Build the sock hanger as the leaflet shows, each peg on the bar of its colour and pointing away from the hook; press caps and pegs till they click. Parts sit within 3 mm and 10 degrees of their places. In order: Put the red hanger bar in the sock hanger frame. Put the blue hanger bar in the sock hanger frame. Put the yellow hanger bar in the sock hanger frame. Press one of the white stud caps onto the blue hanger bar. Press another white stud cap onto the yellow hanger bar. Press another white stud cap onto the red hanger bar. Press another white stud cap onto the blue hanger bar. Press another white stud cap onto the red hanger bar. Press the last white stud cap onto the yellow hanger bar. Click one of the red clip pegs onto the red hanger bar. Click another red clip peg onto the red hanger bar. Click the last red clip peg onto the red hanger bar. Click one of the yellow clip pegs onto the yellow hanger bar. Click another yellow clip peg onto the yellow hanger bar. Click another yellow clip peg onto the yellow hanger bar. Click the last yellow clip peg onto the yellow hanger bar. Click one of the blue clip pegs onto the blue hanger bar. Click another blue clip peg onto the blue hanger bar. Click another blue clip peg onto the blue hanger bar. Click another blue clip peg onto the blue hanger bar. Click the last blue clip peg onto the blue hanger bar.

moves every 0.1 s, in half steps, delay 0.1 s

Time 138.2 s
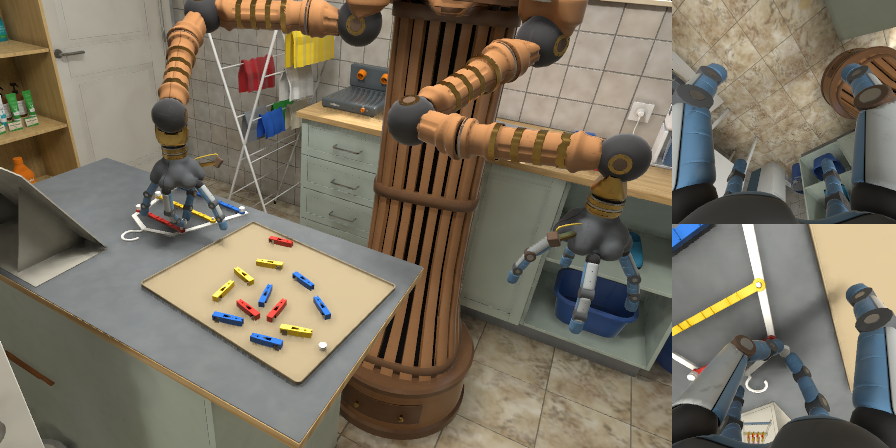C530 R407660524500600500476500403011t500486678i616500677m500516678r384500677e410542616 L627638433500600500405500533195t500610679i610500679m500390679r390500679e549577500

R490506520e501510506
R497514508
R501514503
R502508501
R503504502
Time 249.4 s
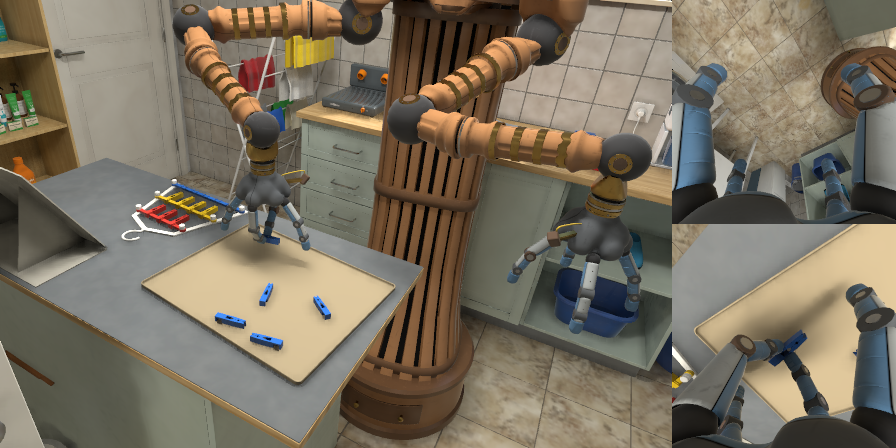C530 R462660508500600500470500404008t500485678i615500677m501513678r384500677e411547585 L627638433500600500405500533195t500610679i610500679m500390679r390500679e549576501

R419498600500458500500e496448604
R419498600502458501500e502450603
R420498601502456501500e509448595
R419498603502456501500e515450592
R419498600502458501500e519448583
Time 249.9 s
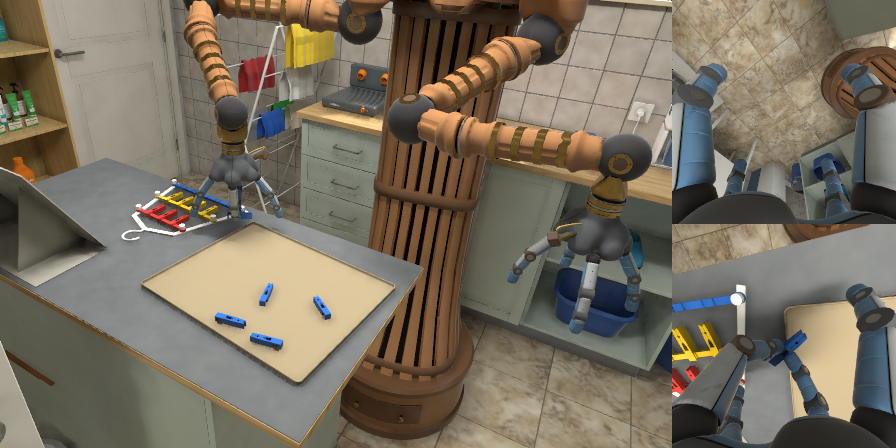C530 R440660536500600499512499401008t500485678i615500677m501513678r384500677e411533616 L627638433500600500405500533195t500610679i610500679m500390679r390500679e549576500

R419498600502458501500
R420498601502458501500
R419498603502458501500
R418496602500458500500e529464563
R420498601500458500500e529470556
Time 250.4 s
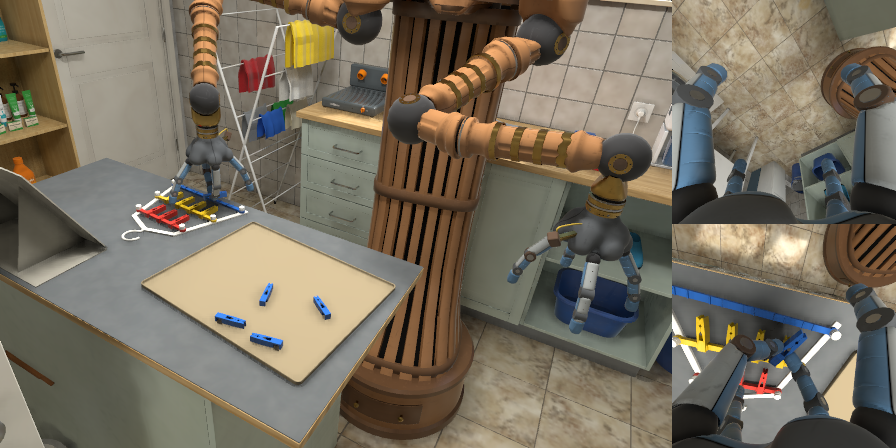C530 R417660564500600500550500414008t500485678i615500677m501513678r384500677e418520639 L627638433500600500405500533195t500610679i610500679m500390679r390500679e549576500

R422498598502458501500e526482549
R426498593502460501500m499480487e526490549
R436496580500464500500e521496539
R448498569502470501500e516502531
R461504551501480503500e510510522
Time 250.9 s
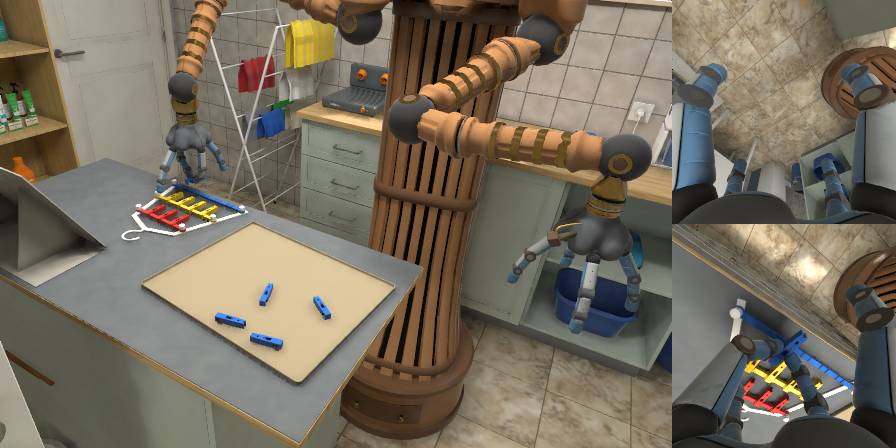C530 R396660588501600500578499438008t500486678i615500677m500513678r384500677e426514654 L627637433500600500405500533195t500610679i610500679m500390679r390500679e549576500

R477514533499486502500e503518511
R488518519
R497520508502498501500
R501516503
R502510501
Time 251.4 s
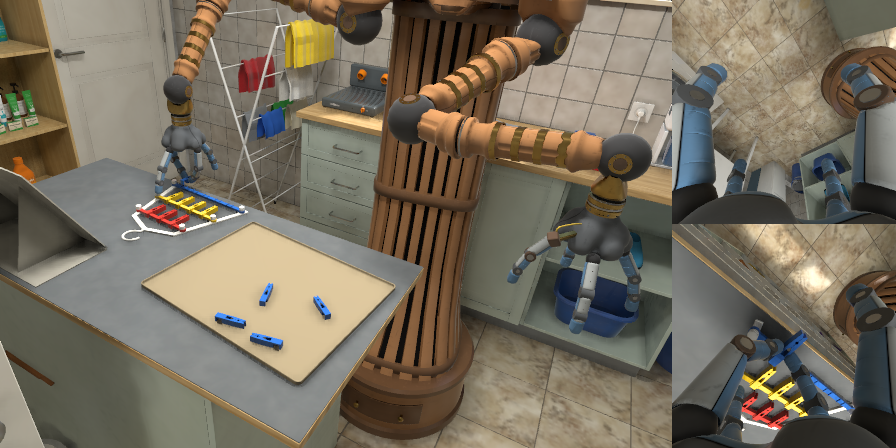C530 R391664595500600500584500445008t500486678i615500677m500513678r384500677e427518658 L627638433500600500405500533195t500610679i610500679m500390679r390500679e549576500

R502504501
hold
hold
hold
R504498500500498500500
hold
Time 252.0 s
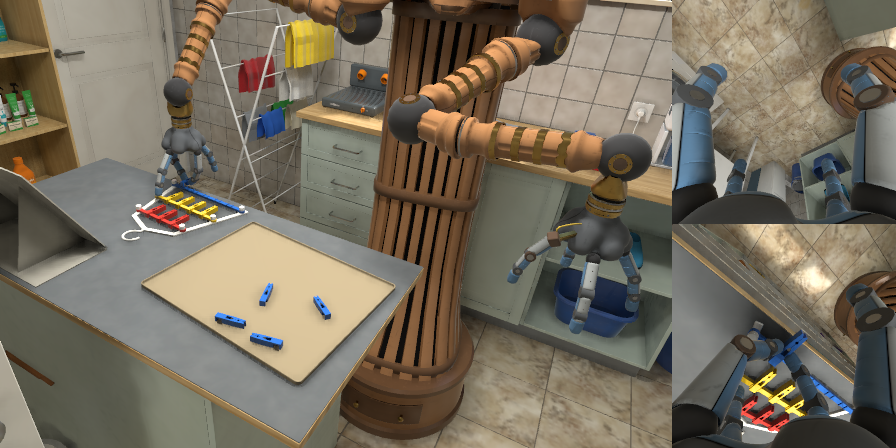C530 R391666595500600501584500445008t500486678i615500677m500513678r384500677e427519657 L627638433500600500405500533195t500610679i610500679m500390679r390500679e549576500

hold
hold
R502502501
R502508501
R502510501499498502500
R501510503
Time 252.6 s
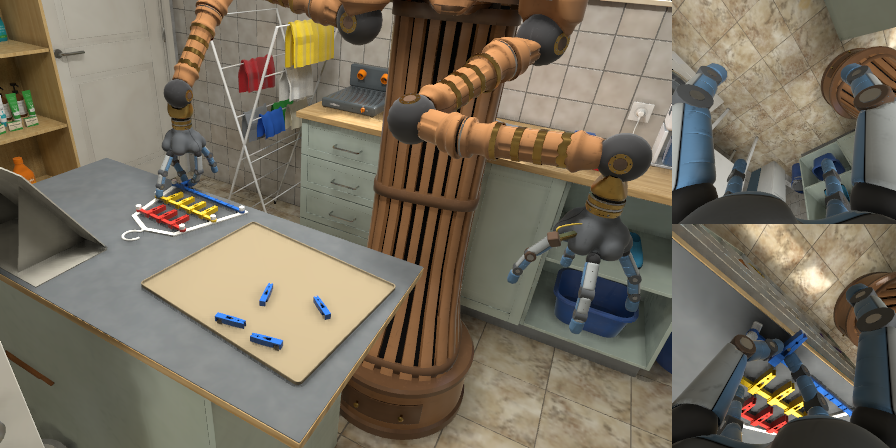C530 R391667595500600500584500446008t500486678i615500677m500513678r384500677e426520657 L627638433500600500405500533195t500610679i610500679m500390679r390500679e549576500

R501510503500500500500
R502510501
R503510502
R503508502
R504506500
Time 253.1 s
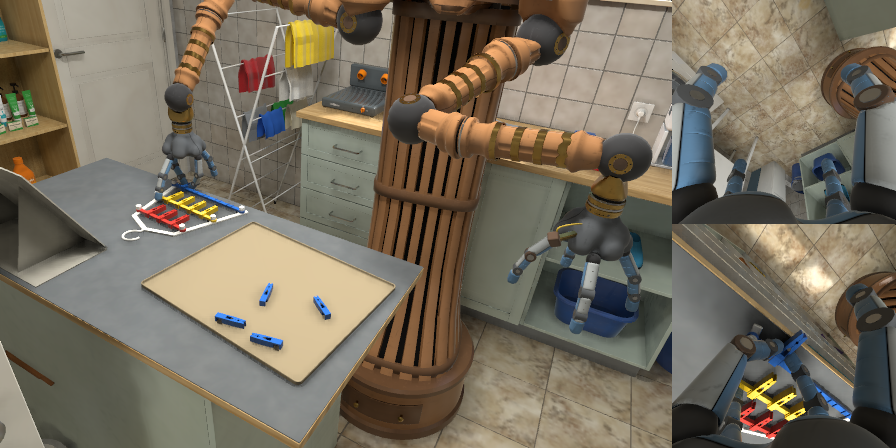C530 R391670595500600500584500446008t500486678i615500677m500513678r381500675e426523658 L627638433500600500405500533195t500610679i610500679m500390679r390500679e549576500

R504506500
hold
Rt500515491m499481488
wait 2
R503502502t500508496m500490495r502500501
R503500502t500499500m500499500r500500501
R503498502m500501500r501500500
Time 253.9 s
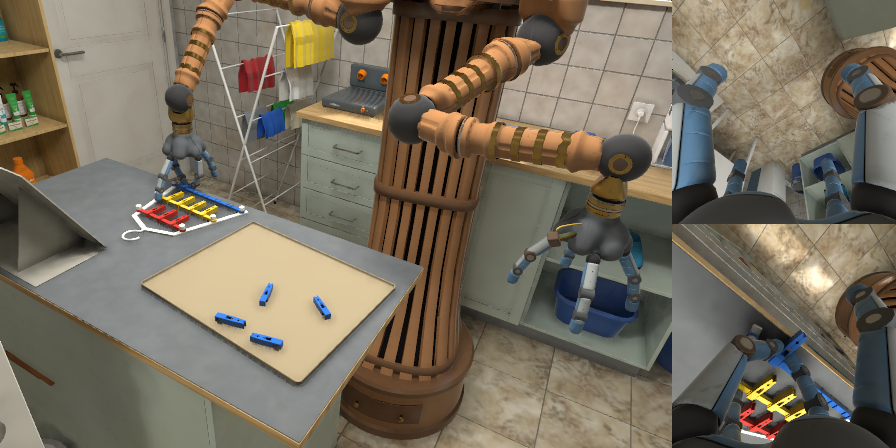C530 R391670595500600500584500446009t500486678i615500677m500514678r380500675e426523658 L627638433500600500405500533195t500610679i610500679m500390679r390500679e549576500

Rt500498500m500501500r501500500
R503494502t500498499m500502499r499500499
R504488500m500502499r501500500
R506474499t500498500e500482496
R507460497500502500500i506500497m500502500r496500498e504472498
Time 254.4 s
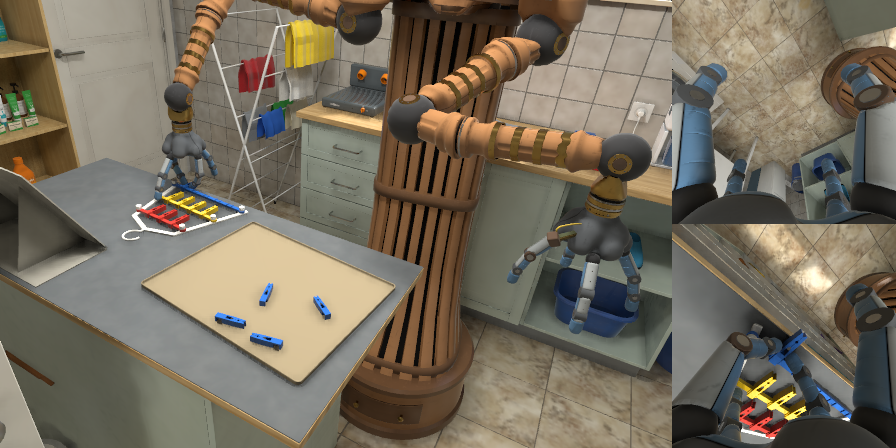C530 R391669595500600500584500446014t500482677i615500677m500516677r380500675e426522658 L627638433500600500405500533195t500610679i610500679m500390679r390500679e549576500

R513454487500506500500i513500494m500502501r489500494e503468492
R523458474500510500500t500499501i517500491m500502501r485500491e498472485
R535472456500518500500t500499501i516500490m500502501r484500489e490482475
R550490439498526499500t500499501i516500489r486500490e482496465
R565500423500532500500i513500490r490500492
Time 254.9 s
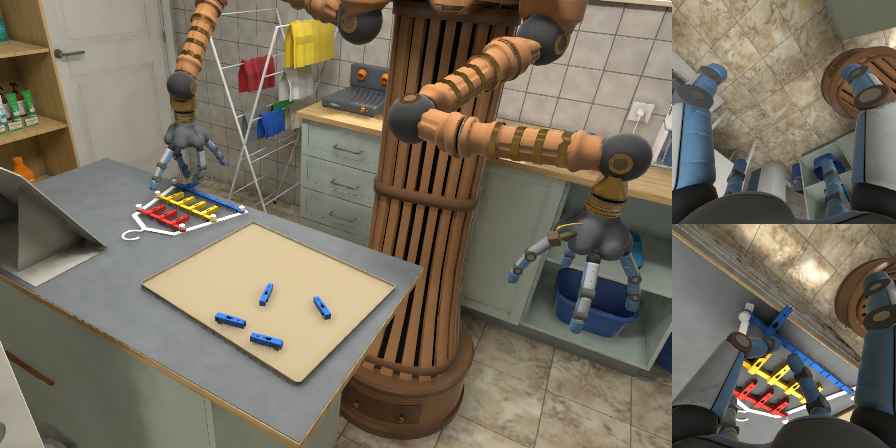C530 R397659587500600500578500437019t500480679i634500667m500519678r364500665e426514655 L627638433500600500405500533195t500610679i610500679m500390679r390500679e549576500

R574500412500538500500i509500493r493500495
R579498403500540500500m500501500
R583498401500542500500i504500496r498500498e466526427
R584498399500544500500i502500498e465530419
R581498400498544499500e469540422
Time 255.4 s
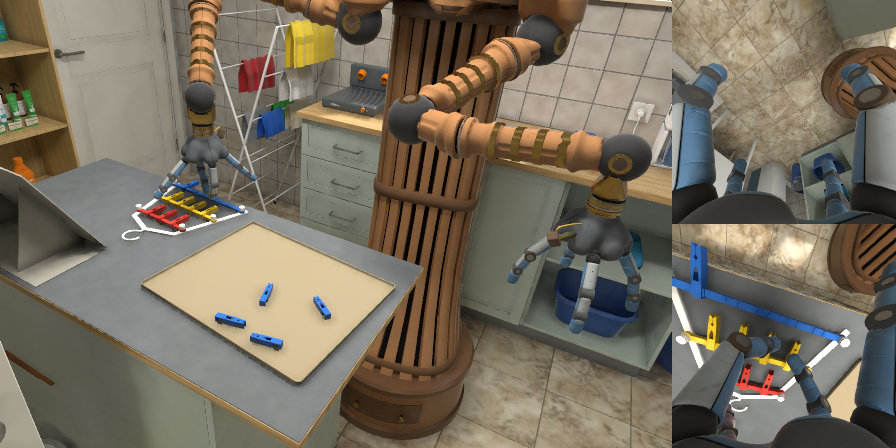C530 R417660561499600501549501413020t500480679i644500659m500520678r355500658e419517640 L627638433500600500405500533195t500610679i610500679m500390679r390500679e549576500

R582498398498542499500i503500497r499500499e471546423
R583498401498542499500e474550413
R584498399500542500500e477550405
R584498399500542500500e482552401
R584498399498542499500e489552397
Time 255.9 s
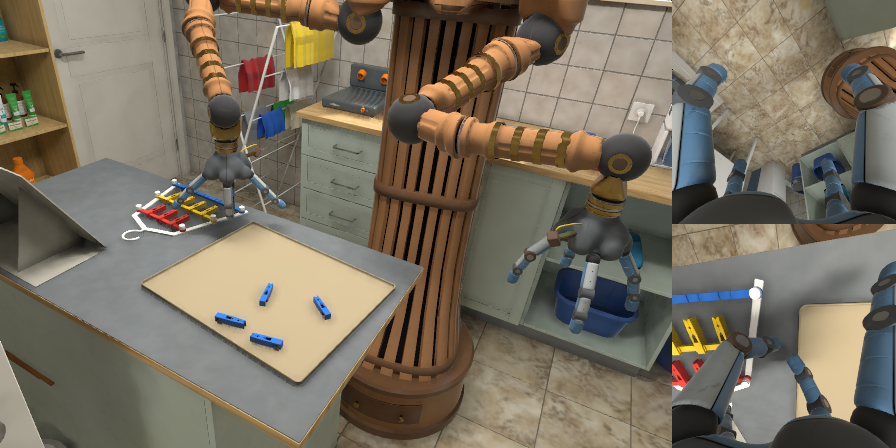C530 R439660533500600501510501400020t500480679i643500660m500520678r354500657e411529617 L627638433500600500405500533195t500610679i610500679m500390679r390500679e549576500

R582498398498544499500
R582498398500544500500
R583498401499542502500e510550386
R583498401497542501500e519544382
R583498401498542499500
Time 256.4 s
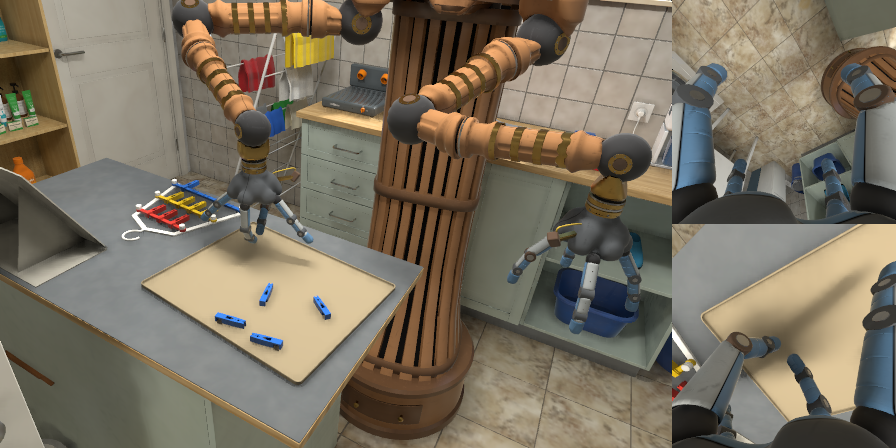C530 R461660505500600501468501405020t500480679i643500660m500520678r354500657e410543587 L627638433500600500405500533195t500610679i610500679m500390679r390500679e549576501

R584498399498542499500
R583498401499542502500e542544387
R583498401499542502500e549534387
R583498401497542501500e555532393
R582498403497540501500e560532401
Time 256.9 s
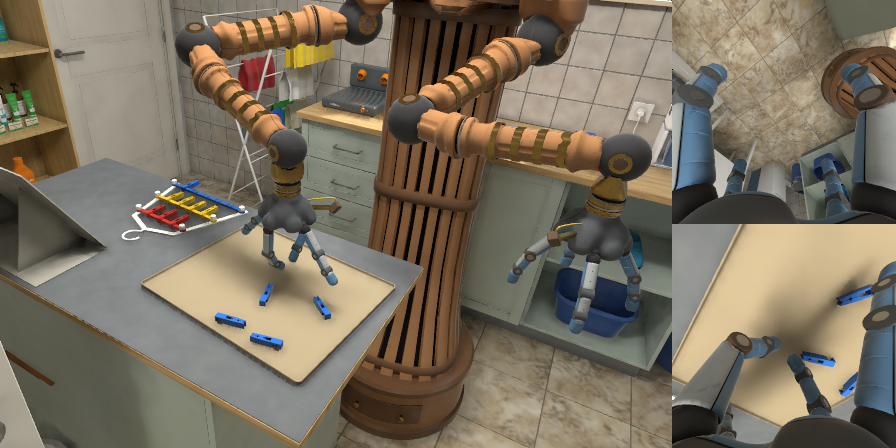C530 R484659476500600501433501426020t500480679i643500660m500520678r354500657e420554555 L627638433500600500405500533195t500610679i610500679m500390679r390500679e549576501

R576498408497538501500e562528409
R566498421497534501500e558522423
R555498435497528501500e550516439
R540496452498520499500
R527498468498514499500
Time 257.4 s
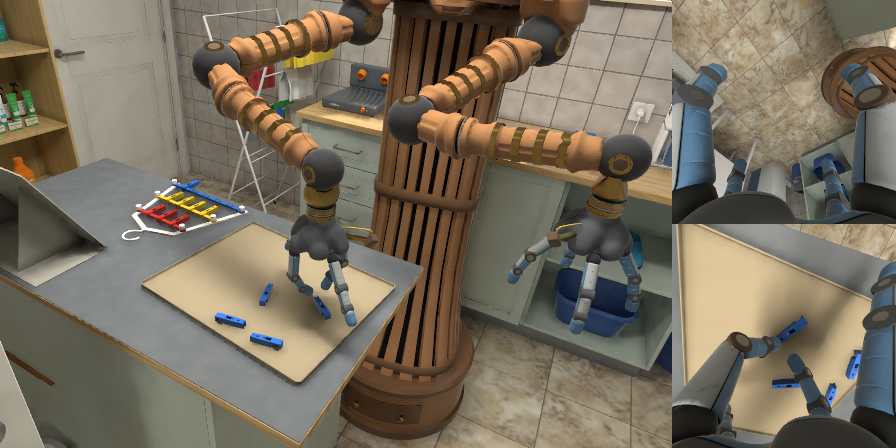C530 R501659454500600501413500452020t500480679i643500660m500520678r354500657e436560532 L627638433500600500405500533195t500610679i610500679m500390679r390500679e549576501

R515502483
R506506494497502501500
R502506501
R502506501
hold
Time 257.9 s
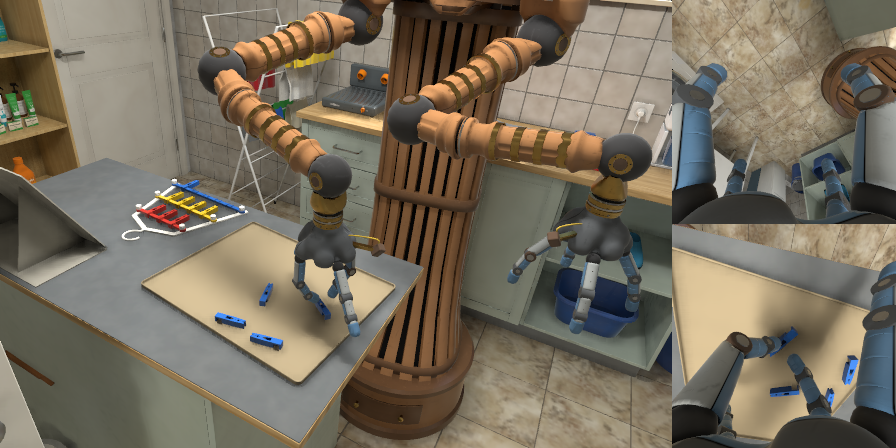C530 R504661450500600501410500456020t500480679i643500660m500520678r354500657e440562528 L627638433500600500405500533195t500610679i610500679m500390679r390500679e549576501

hold
hold
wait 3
R502514504
R502530504
R502532501e509518496
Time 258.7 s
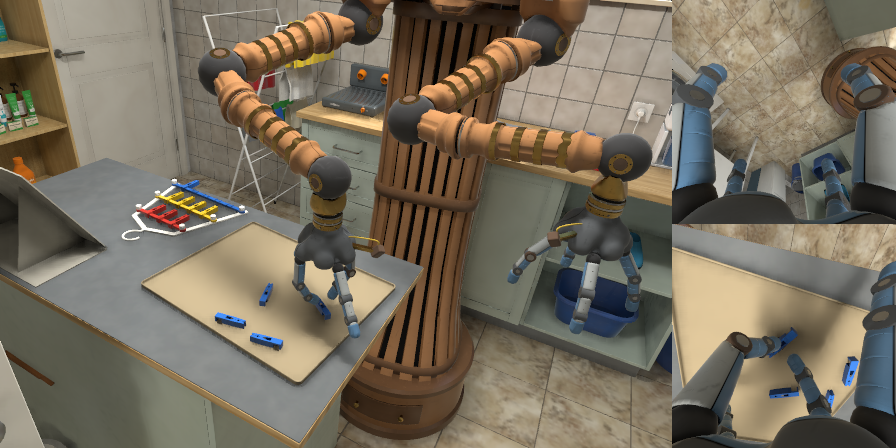C530 R504663450500600500410500456020t500480679i643500660m500520678r354500657e440563528 L627638433500600500405500533195t500610679i610500679m500390679r390500679e549576501

R502526501e507510497
R501516503
R502508501
R502502501
hold
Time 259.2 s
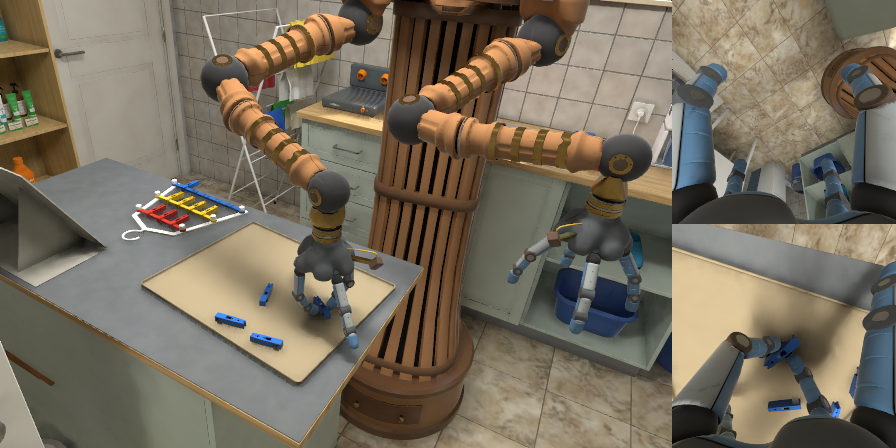C530 R504669450500600500410500456020t500480679i643500660m500520678r354500657e442566527 L627638433500600500405500533195t500610679i610500679m500390679r390500679e549576501

Rt500503500i503500497m500498500
Rt500505500m500496500
Rt500505500
Rt500505500i503500497m500496500
Rt500505500m500495500
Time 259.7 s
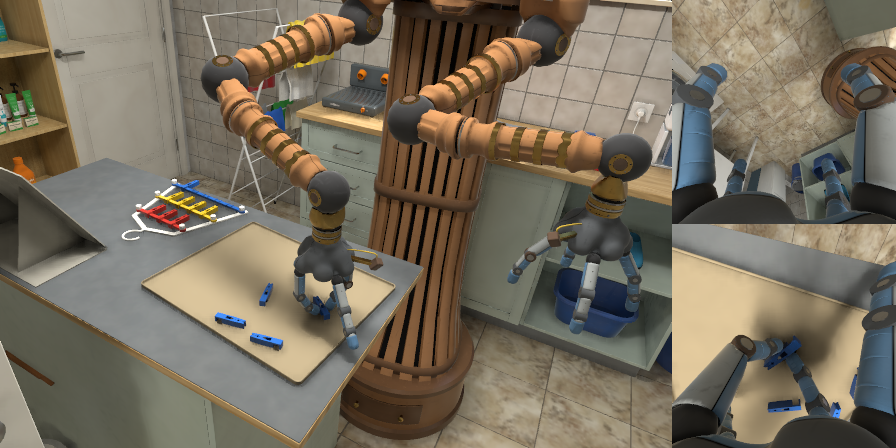C530 R504669450500600500410500456013t500485679i643500661m500517679r354500657e442567528 L627638433500600500405500533195t500610679i610500679m500390679r390500679e549576501

Rt500503498m500497498
Rt500508494i501500499m500488492r504500504
Rt500514490i497500502m500480486r507500506
Rt500515491i494500505m499478486r508500506
Ri493500505r508500506
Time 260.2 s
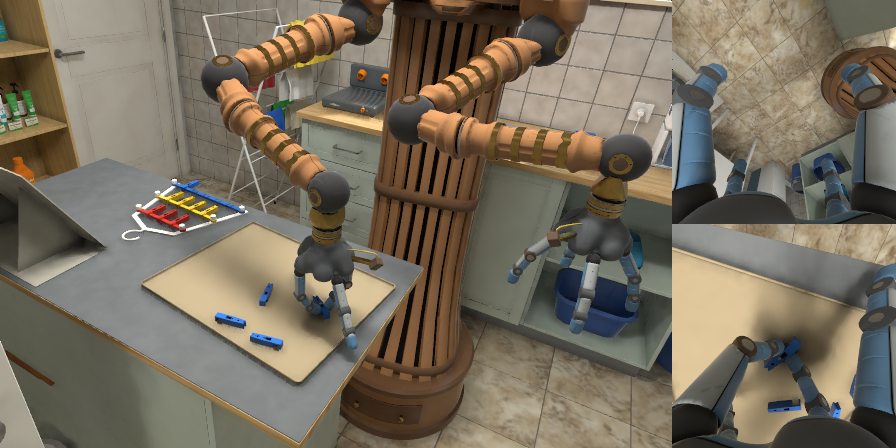C530 R504669450500600500410500456008t500487678i638500665m501515677r359500661e442567528 L627638433500600500405500533195t500610679i610500679m500390679r390500679e549576501

Ri495500504r508500506
Ri496500503r508500505
Ri494500504m500479487r508500505
R502496501i497500502r508500505
R501480503r508500505
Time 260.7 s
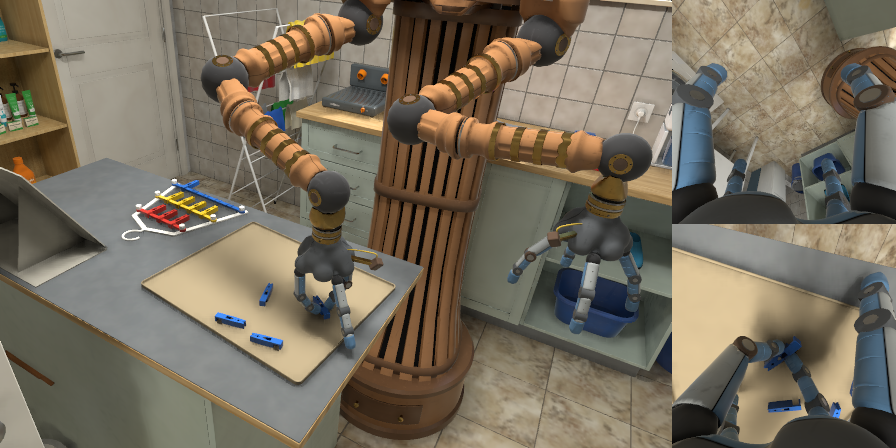C530 R504669450500600500410500456008t500487678i629500671m500515677r371500670e442567528 L627638433500600500405500533195t500610679i610500679m500390679r390500679e549576501

R499462506500502500500i499500501r509500505
R489454517500504500500r509500504
R481456531500506500500r507500504e475476522
R468472548500510500500i501500499e465482537
R455490564500512500500e456494555
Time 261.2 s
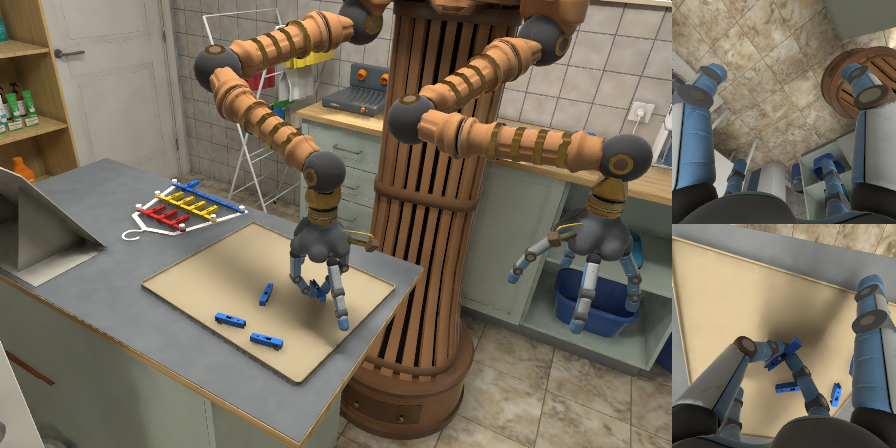C530 R501660455500600500409500459008t500487678i628500672m501515677r383500676e437562531 L627638433500600500405500533195t500610679i610500679m500390679r390500679e549576501

R440500581500516500500e446496575
R432500594502520501500i497500502r501500500
R426498603502522501500
R424498606503522499500e447494611
R424498606503522499500e453490617
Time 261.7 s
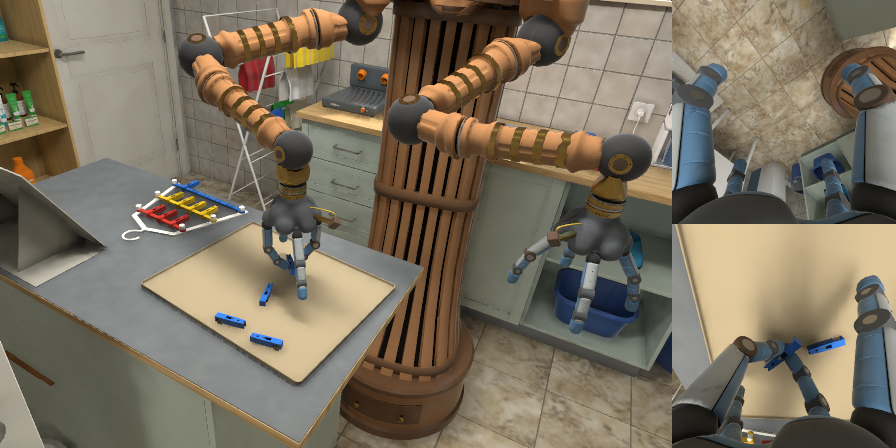C530 R482659479500600499403500476008t500487678i626500673m501515677r385500677e422560555 L627638433500600500405500533195t500610679i610500679m500390679r390500679e549576501

R424500606502522501500i500500499e461490619
R423500605502522501500e469488622
R422498607502524501500i499500500e476482624
R423498608502524501500i495500503e484478627
R423500608503522499500i493500503e493480628
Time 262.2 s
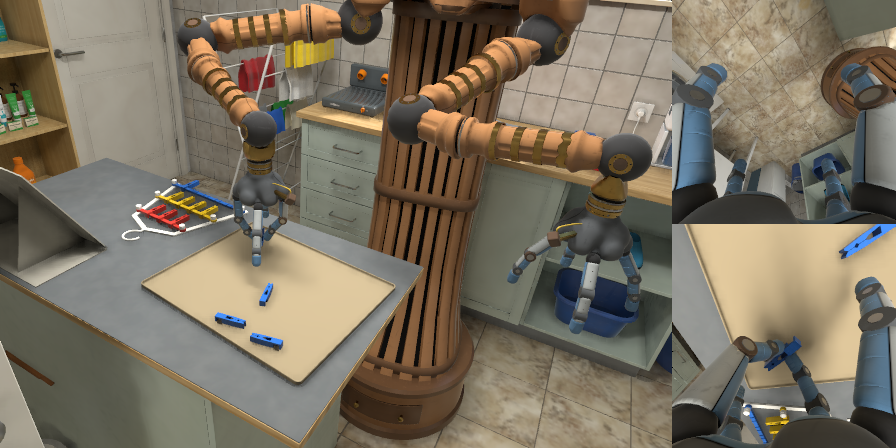C530 R461659509500600499400500498008t500487678i625500673m501515677r385500677e411556591 L627638433500600500405500533195t500610679i610500679m500390679r390500679e549576501

R424498606503522499500e501478626
R424498606502522501500e510474624
R423498605502522501500i497500501e517472619
R424498606502522501500e526474617
R424498606502522501500e532474612
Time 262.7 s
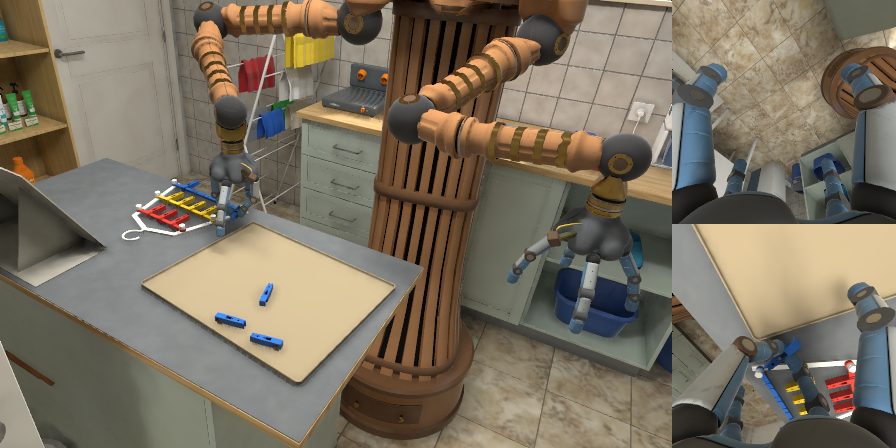C530 R439660538500600500402500519008t500487678i617500676m501515677r385500677e413549628 L627638433500600500405500533195t500610679i610500679m500390679r390500679e549576500

R424498606500522500500e537470603
R422498607502522501500
R423498605502522501500e541472582
R427498601500522500500e530434554
R432498594502520501500e514402518
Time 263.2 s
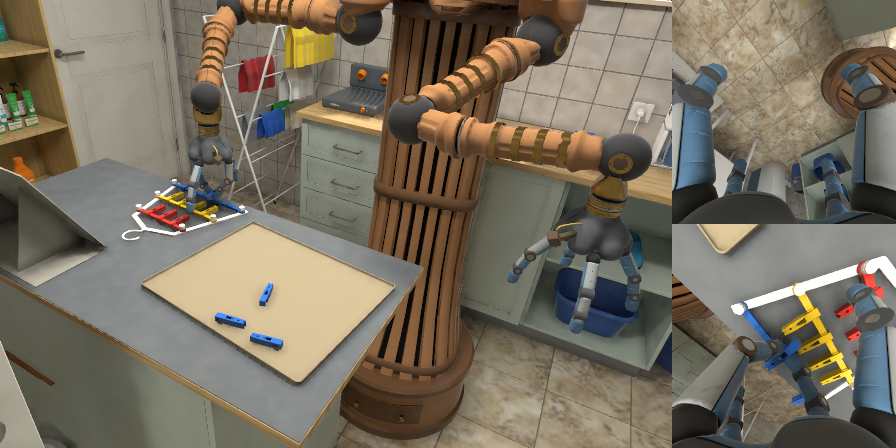C530 R417660567500600500408501539008t500487678i616500677m501515677r385500677e424541657 L627637433500600500405500533195t500610679i610500679m500390679r390500679e549576500

R439496582502518501500e507402497
R449498570500516500500e505424492
R463502555500512500500e505456496
R476512539502508501500e501488498
R488518523e497506498
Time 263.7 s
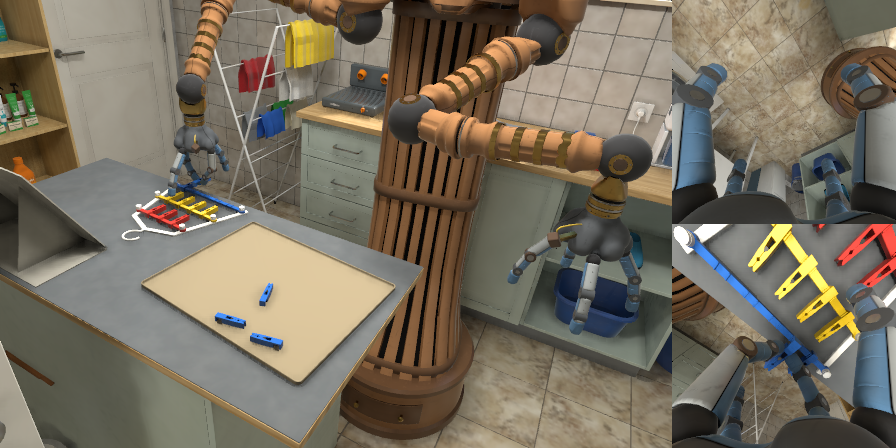C530 R403661586501600500415501552008t500487678i616500677m501515677r385500677e428520660 L627638433500600500405500533195t500610679i610500679m500390679r390500679e549576500

R495520511e493514493
R501518503e493516496
R503512499e495514497
Re497508498
hold
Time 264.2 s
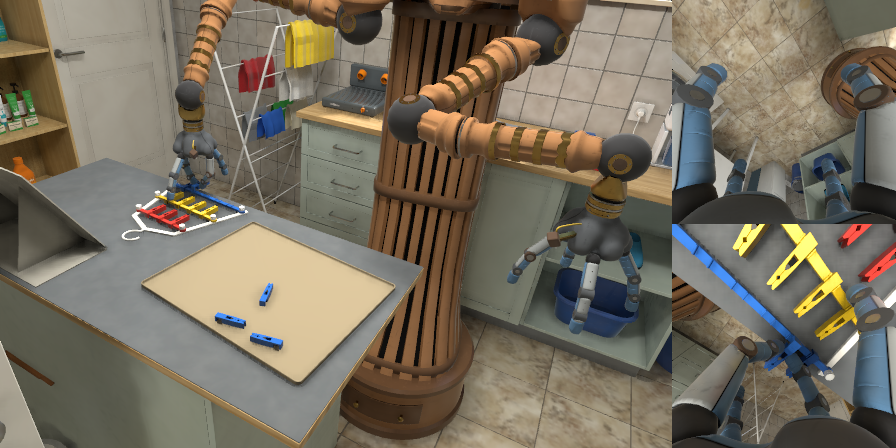C530 R402666589500600501415500553008t500487678i616500677m501515677r385500677e427522659 L627638433500600500405500533195t500610679i610500679m500390679r390500679e549576500

hold
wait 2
Rt500515491m499480488
R502498501
hold
hold
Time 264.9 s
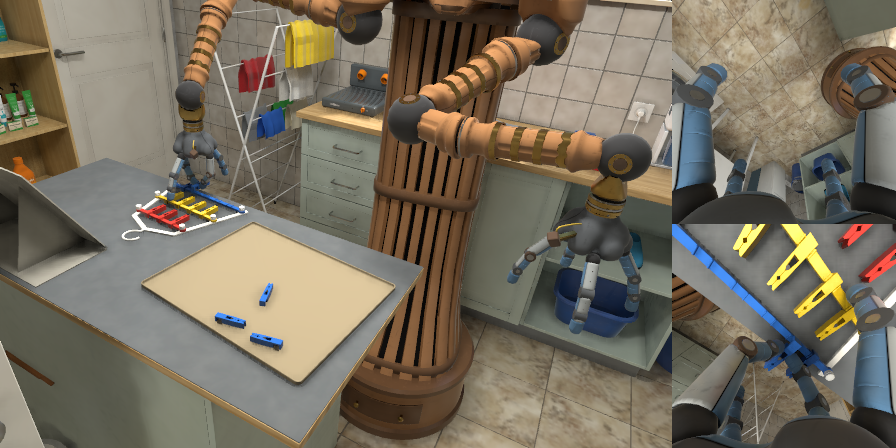C530 R402666588500600501415500553008t500487678i616500677m500515678r385500677e427523659 L627638433500600500405500533195t500610679i610500679m500390679r390500679e549576500

R503502499497502501500
R503508499497504501500
R504510500
R504510500
R503510502
